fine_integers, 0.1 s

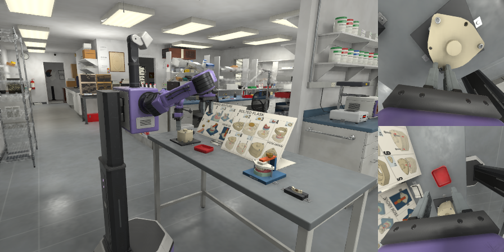R 431 -220 263, 0 0 -100, -100 -1 0, 50. L 407 88 95, 0 0 -100, -69 -72 0, 17. Base. Camera -401 -1299 471, 53 82 -22, 84 -54 1
43094,-22020,26283,22260,-22141,-38,5007,40707,8827,9493,29116,-11701,-43,1749,0,0,0

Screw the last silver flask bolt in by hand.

43073,-22023,26195,22259,-22138,-41,5007,40681,8919,9481,31333,-1584,-24,1749,0,-1,0
